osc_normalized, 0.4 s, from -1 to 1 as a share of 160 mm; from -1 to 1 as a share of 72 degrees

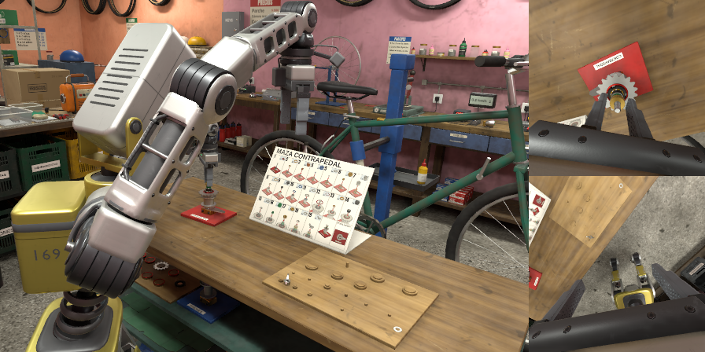R 403 26 497, 0 0 -100, 0 -100 0, 110. L 286 712 143, 0 0 -100, -13 99 0, 32. Base. Camera 153 -822 661, 21 93 -31, 98 -21 3

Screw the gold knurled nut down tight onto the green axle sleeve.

[0.000, 0.000, 0.000, 0.000, 0.000, 0.000, -1.00, 0.000, 0.000, 0.000, 0.000, 0.000, 0.000, 1.00, 0.000, 0.000, 0.000]
